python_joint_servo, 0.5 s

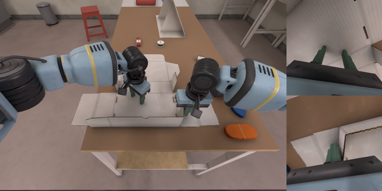R joints 103 40 -82 108 76 -90 68, 480 -173 28, 0 1 -100, 1 100 1, 0. L joints 114 11 -97 74 -95 79 -161, 566 25 15, 1 -1 -100, 71 70 0, 49. Torso joints 350. Base. Head 0 52. Camera 207 0 485, 62 0 -78, 0 -100 0
right.servo_j([1.793, 0.706, -1.431, 1.892, 1.324, -1.575, 1.179])
right.gripper.move(0.000)
left.servo_j([1.992, 0.190, -1.696, 1.289, -1.652, 1.380, -2.816])
left.gripper.move(0.049)
torso.move(0.350)
base.move(0.000, 0.000, 0.000)
head.move(-0.002, 0.901)

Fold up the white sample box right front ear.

right.servo_j([1.751, 0.622, -1.395, 1.894, 1.336, -1.454, 1.247])
left.servo_j([1.977, 0.189, -1.707, 1.286, -1.659, 1.369, -2.817])
left.gripper.move(0.050)
head.move(-0.002, 0.902)
